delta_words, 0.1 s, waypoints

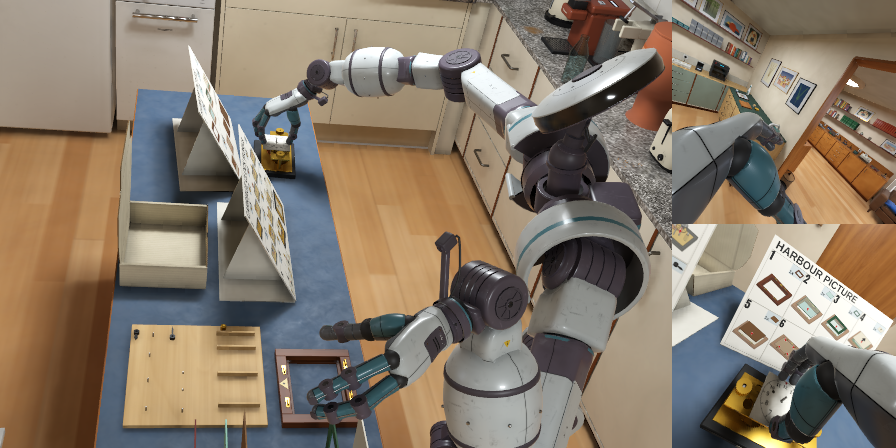R 11 1306 2228, -1 100 -1, -100 -1 -5, 61, tips 20 18 153, 34 96 155, 9 101 154. L 107 787 776, -90 44 3, 9 11 99, 119, tips 21 14 152, 30 -130 154, 6 -130 154. Base. Camera 1396, 9 58 81, 99 -15 0

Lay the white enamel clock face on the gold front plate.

R down 6 tipaway 0 close 15t502511499i499494499m500497500 L right 1 up 1 near 1 tipaway 0 B500500500
